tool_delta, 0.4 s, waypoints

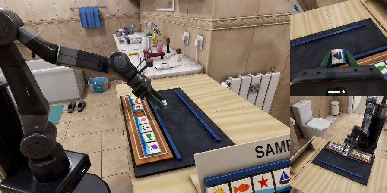R 41 345 624, 68 73 -2, -2 0 -100, 47. Base. Camera 430, -3 45 89, 100 6 0

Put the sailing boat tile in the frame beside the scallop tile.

R478498479466500538490 B500500500
